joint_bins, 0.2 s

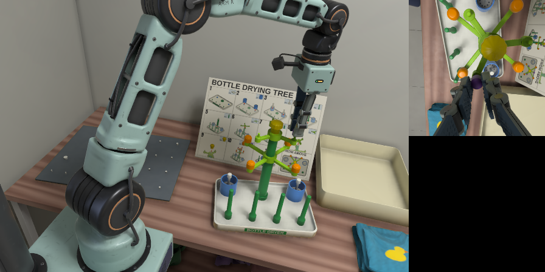R joints 23 23 -25 82 10 77 21, 419 -335 308, -1 0 -100, 94 35 -1, 17. Torso joints 341. Base. Camera -325 -262 747, 80 19 -57, 27 -96 5

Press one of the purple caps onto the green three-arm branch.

128 128 128 133 128 122 128 0 128 128 128 128
